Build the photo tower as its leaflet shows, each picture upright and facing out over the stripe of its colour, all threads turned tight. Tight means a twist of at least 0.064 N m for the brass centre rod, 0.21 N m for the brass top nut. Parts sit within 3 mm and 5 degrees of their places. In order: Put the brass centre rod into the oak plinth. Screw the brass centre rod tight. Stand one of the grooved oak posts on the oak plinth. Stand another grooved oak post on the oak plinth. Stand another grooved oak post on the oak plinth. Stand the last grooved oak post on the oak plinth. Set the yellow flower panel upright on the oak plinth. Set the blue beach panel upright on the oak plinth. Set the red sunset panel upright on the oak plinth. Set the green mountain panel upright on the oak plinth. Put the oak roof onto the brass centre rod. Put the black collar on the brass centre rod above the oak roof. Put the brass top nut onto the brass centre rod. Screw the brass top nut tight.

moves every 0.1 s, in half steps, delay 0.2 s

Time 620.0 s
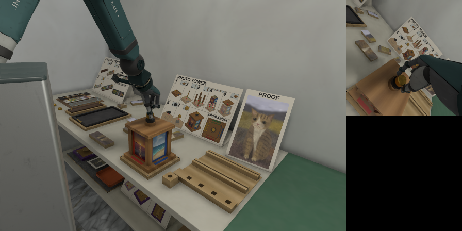C523 R482581442500600498554501584004t500533624i531559625m507544569e440458372

Rt510506499i494492497
Rt511507498i493492496m500500501
Rt512507498i493492496
Rt512508497i493492496
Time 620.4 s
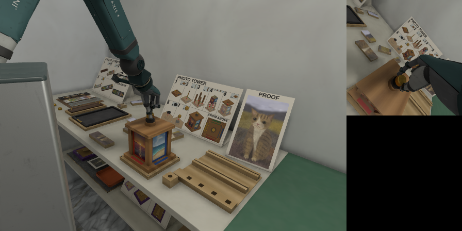C523 R482581442500600498554501584007t503531625i527561625m507544569e440458372

Rt512510497i493492496
Rt512511497i494491497
Ri496490497
Rt505500500i497501500
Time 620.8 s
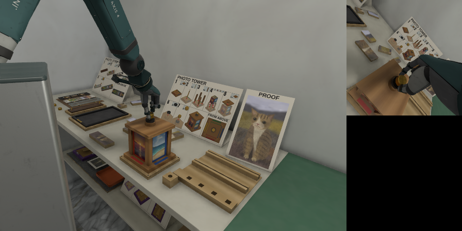C523 R482581442500600498554501584013t511527625i519564625m507544570e440458372

Rt502497500i498503500
Rt501495500i499505500
Rt497497500i502504500
Rt491500500i509501500
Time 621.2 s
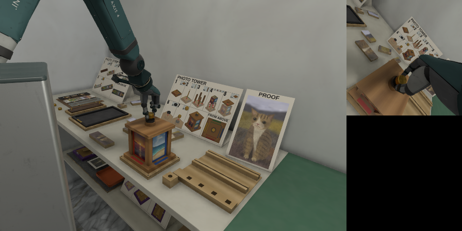C523 R482581442500600498554501584016t515525625i515567625m507544570e440458372

Rt485505500i514496500
Rt485508500i515492500
Rt491509499i508492499
Rt501510499i500490499
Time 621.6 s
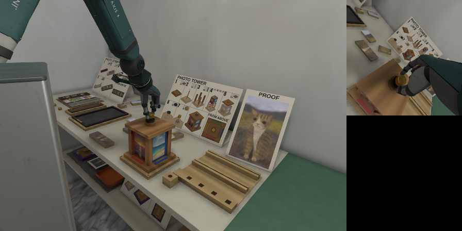C523 R482581442500600498554501584016t503525625i527568625m507544570e440458372

Rt508512499i494488498
Rt510511499i493488497
Rt510506500i494492497
hold
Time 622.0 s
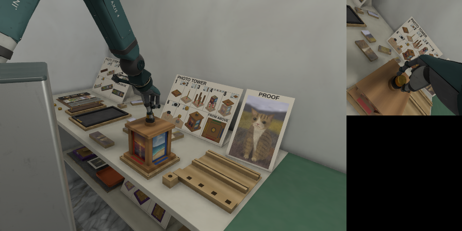C523 R482581442500600498554501584003t500534625i530559625m507544570e440458372

Rt511506499i494493497
Rt512507498i493493496
Rt513507498i493492497
Rt513509497i493492496
